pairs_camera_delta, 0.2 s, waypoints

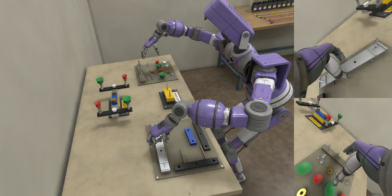R 30 -315 1532, 9 80 60, -95 26 -19, 96, tips 15 -12 123, 21 106 124, 4 106 125, -13 107 122. L 60 211 1009, 9 80 60, 99 -15 5, 52, tips 15 -13 124, 23 -80 125, 6 -80 126, -10 -40 66. Base. Camera 825, -9 -79 -60

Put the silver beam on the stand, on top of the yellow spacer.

R: position x=+0 y=+0 z=+0 | L: position x=+0 y=+1 z=+0 rotation rx=+0.0 ry=+0.1 rz=+0.0 grip=-1 thumb thumb_x=+0 thumb_y=+0 thumb_z=+0 middle middle_x=+0 middle_y=+0 middle_z=+0 ring ring_x=+0 ring_y=+0 ring_z=+0 | base forward=+0 left=+0 turn_left=+0.0
